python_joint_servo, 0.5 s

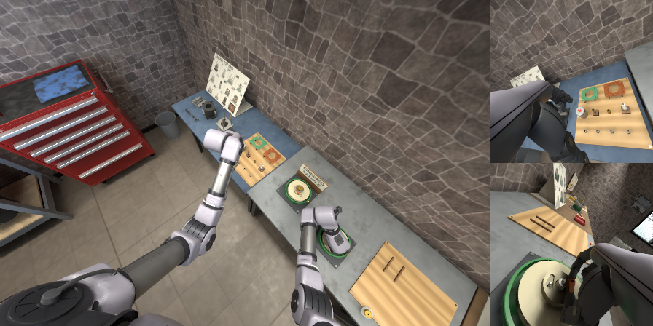R joints 15 -4 58 -41 -101 132, 406 -357 46, -3 -16 -99, -59 -80 15, 11, tips 15 28 107, 22 63 109, 5 44 64, -12 41 58, -27 39 53. L joints 25 -7 92 -7 -79 0, 605 223 243, 0 0 -100, -100 0 0, 96, tips 15 12 123, 26 -105 124, 5 -106 125, -16 -106 122, -40 -102 103. Torso joints 790. Base. Camera 221 23 897, 45 17 -88, 36 -93 0
right.servo_j([0.268, -0.073, 1.020, -0.718, -1.763, 2.297])
right.gripper.move(0.011)
right.move_thumb(0.015, 0.028, 0.107)
right.move_index(0.022, 0.063, 0.109)
right.move_middle(0.005, 0.044, 0.064)
right.move_ring(-0.012, 0.041, 0.058)
right.move_little(-0.027, 0.039, 0.053)
left.servo_j([0.434, -0.131, 1.598, -0.130, -1.386, -0.004])
left.gripper.move(0.096)
left.move_thumb(0.015, 0.012, 0.123)
left.move_index(0.026, -0.105, 0.124)
left.move_middle(0.005, -0.106, 0.125)
left.move_ring(-0.016, -0.106, 0.122)
left.move_little(-0.040, -0.102, 0.103)
torso.move(0.790)
base.move(0.000, 0.000, 0.000)

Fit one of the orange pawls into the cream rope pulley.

right.servo_j([0.268, -0.072, 1.016, -0.718, -1.761, 2.298])
right.gripper.move(0.014)
right.move_thumb(0.015, 0.026, 0.107)
right.move_index(0.022, 0.065, 0.109)
right.move_ring(-0.011, 0.041, 0.058)
right.move_little(-0.027, 0.039, 0.052)
